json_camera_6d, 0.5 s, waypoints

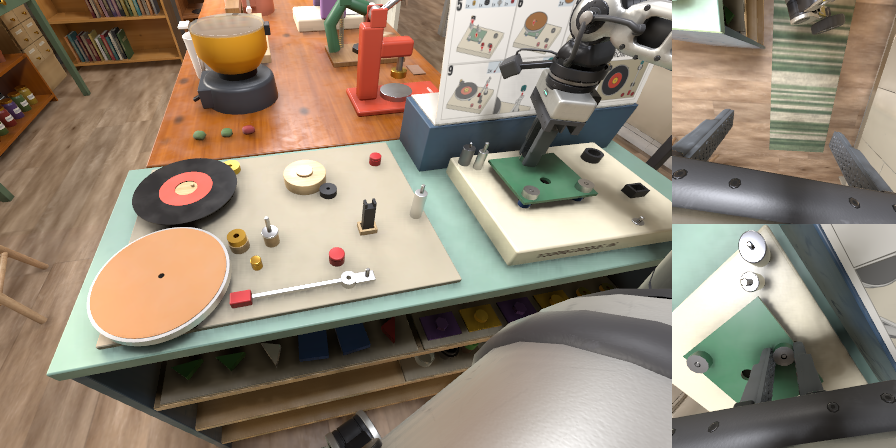R 339 -122 535, 0 67 74, 23 -72 65, 23. L -430 159 99, 0 67 74, 3 74 -67, 110. Base. Head -32 48. Camera 391, 0 -67 -74
{"right": {"position": [0.339, -0.122, 0.535], "rotation": [-0.973, -0.171, 0.155, 0.231, -0.723, 0.651], "gripper": 0.023}, "left": {"position": [-0.430, 0.159, 0.099], "rotation": [0.999, -0.024, 0.024, 0.034, 0.742, -0.669], "gripper": 0.110}, "base": [0.000, 0.000, 0.000], "head": [-0.558, 0.836]}

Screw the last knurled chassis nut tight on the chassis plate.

{"right": {"position": [0.339, -0.122, 0.535], "rotation": [-0.986, 0.123, -0.110, -0.165, -0.733, 0.660], "gripper": 0.038}, "left": {"position": [-0.430, 0.159, 0.099], "rotation": [0.999, -0.024, 0.024, 0.034, 0.742, -0.669], "gripper": 0.110}, "base": [0.000, 0.000, 0.000], "head": [-0.555, 0.836]}
